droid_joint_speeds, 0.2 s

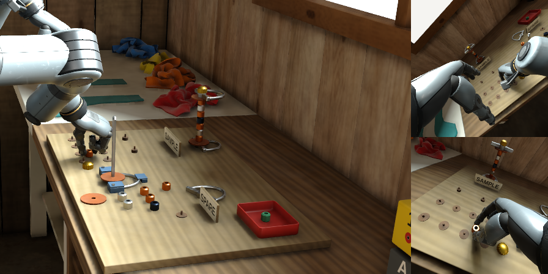R joints 94 14 -104 94 47 -57 133, 508 223 39, -5 34 -94, 99 -7 -8, 5, tips 16 30 123, 25 60 125, 6 44 69, -13 40 61. L joints 14 39 16 144 52 -115 23, 441 300 240, -1 0 -100, -99 16 1, 96, tips 17 13 122, 29 -106 123, 6 -107 125, -18 -107 121. Torso joints 670. Base. Camera 116 -1359 630, 39 87 -32, 92 -39 7

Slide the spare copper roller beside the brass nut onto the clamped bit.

[0.06, 0.06, 0.07, 0.08, 0.07, -0.05, -0.04, 1.00, 0.000, 0.000, 0.000, 0.000, 0.000, 0.000, 0.000, 0.000, -0.011, 0.000, 0.003, -0.011, 0.00, 0.00, 0.00, 0.01, 0.00, 0.00, 0.00, 0.00, 0.000, 0.000, 0.000, 0.000, 0.000, 0.000, 0.000, 0.000, 0.000, 0.000, 0.000, 0.000, 0.000, 0.000, 0.000, 0.00]
